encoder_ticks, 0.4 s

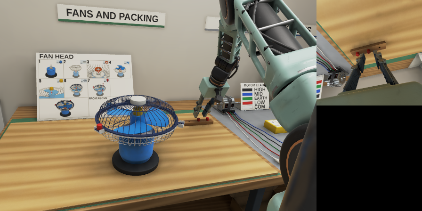R joints -8 53 -26 78 51 36 -54, 739 -52 70, 43 10 -90, -22 98 1, 32. Torso joints 330. Base. Camera -163 246 447, 93 -11 -36, -9 -99 7
1958,2648,1756,2934,2626,2462,1432,32,330,0,0,2048

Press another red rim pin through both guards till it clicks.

1965,2680,1766,2908,2630,2453,1436,32,330,0,0,2048
